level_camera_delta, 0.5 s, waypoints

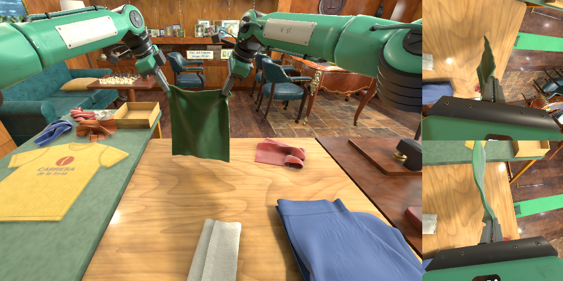R 50 209 653, -34 91 24, 1 -25 97, 3. L -154 198 655, 34 90 25, 0 -27 96, 3. Base. Head 0 32. Camera 1325, 0 53 85, 100 0 0

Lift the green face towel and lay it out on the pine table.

R500500500500500500502 L500500500500500500497 B500500500
